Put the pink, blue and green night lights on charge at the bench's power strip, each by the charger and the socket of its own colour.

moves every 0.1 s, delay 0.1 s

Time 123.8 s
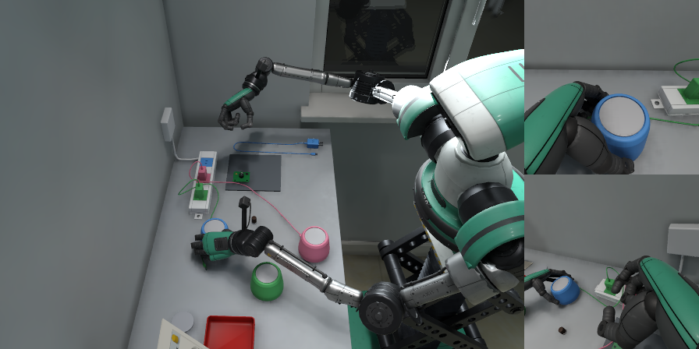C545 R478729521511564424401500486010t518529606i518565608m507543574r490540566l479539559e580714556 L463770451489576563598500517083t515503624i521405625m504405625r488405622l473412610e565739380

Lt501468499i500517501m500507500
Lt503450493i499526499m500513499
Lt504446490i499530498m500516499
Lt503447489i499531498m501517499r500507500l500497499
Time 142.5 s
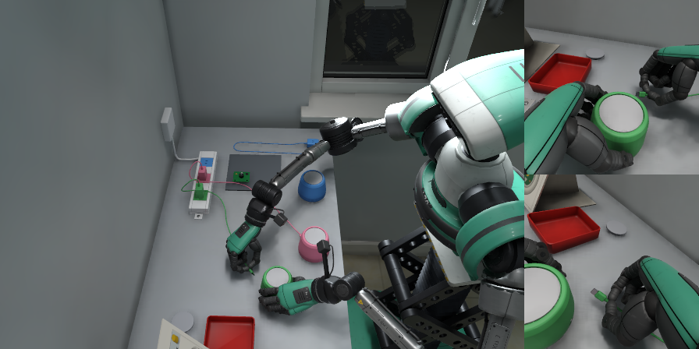C545 R488773428517593468413499451000t517538607i519551608m506544570r490540563l479540557e554732519 L508770411472576558591501542077t517496625i522403625m504403625r488409621l473412609e605745334

R509509520495496497500
R507508516496496497500
R505506511497497498500
R503504506m500500499r500501499l500500499
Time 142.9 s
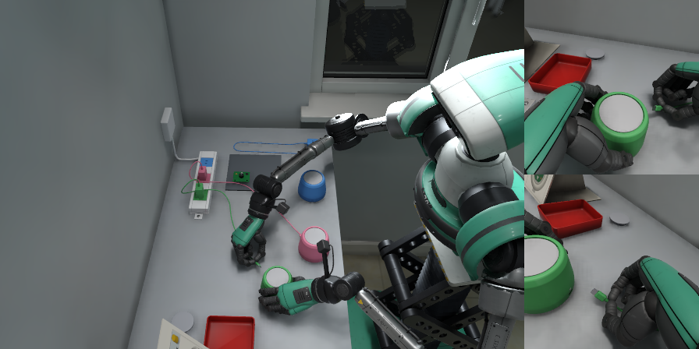C545 R492777435523590464416499446000t517538607i519551608m506544570r490540563l479540557e559734526 L508770411472576558591501542077t516496625i522403625m504403625r488409621l473412609e605745334

hold
R499500500
Lt497449487
hold
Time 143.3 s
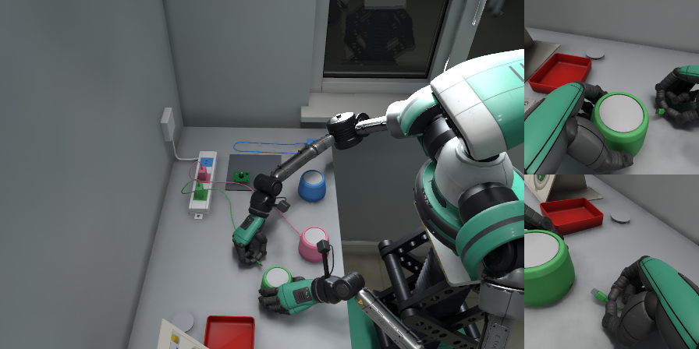C545 R492777436523590463416499445000t517538607i519551608m506544570r490541562l478540556e560734527 L508770411472576558591501542077t516496625i522403625m504403625r488409621l473411609e605745334

R495499495502501500500
R490498489504503501500
R484496482507505503500
R480495477509507504500
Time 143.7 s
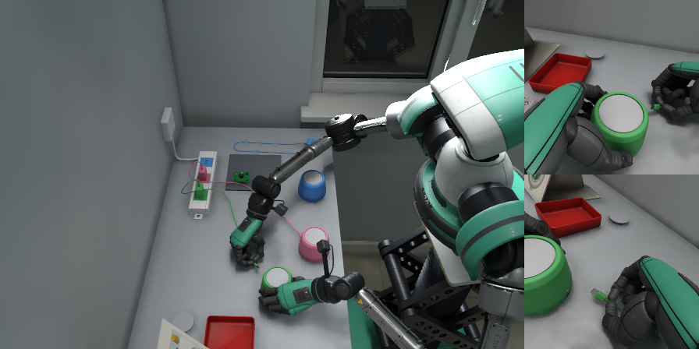C545 R489777433521592466415500448000t517538607i519551608m506544570r490541562l478540556e559734525 L508770411472576558591501542077t516496625i522403625m504403625r488409621l473411609e605745334

R477495475509508505500
R478496474509508505500m500500501
R482500475510508504500r500500501l501500501e484491467
R485503475510508504500
